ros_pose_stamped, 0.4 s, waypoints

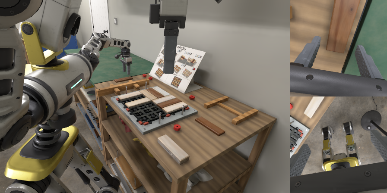R 394 -86 1258, 0 0 -100, 0 -100 0, 110. L 112 774 916, 1 0 -100, -61 79 0, 64. Base. Camera 378 -479 1364, -8 88 -46, 99 10 2
right_pose: {position: {x: 0.3941, y: -0.0859, z: 1.2580}, orientation: {x: -1.000, y: 0.001, z: 0.000, w: 0.000}}
right_gripper: {position: 0.1100}
left_pose: {position: {x: 0.1123, y: 0.7745, z: 0.9160}, orientation: {x: -0.325, y: 0.946, z: -0.002, w: 0.002}}
left_gripper: {position: 0.0641}
base: {forward: 0.0000, left: 0.0000, turn_left: 0.000}

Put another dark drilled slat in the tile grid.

right_pose: {position: {x: 0.3946, y: -0.0866, z: 1.2581}, orientation: {x: -1.000, y: 0.001, z: 0.000, w: 0.000}}
left_pose: {position: {x: 0.1119, y: 0.7745, z: 0.9032}, orientation: {x: -0.321, y: 0.947, z: 0.001, w: -0.001}}
left_gripper: {position: 0.0601}
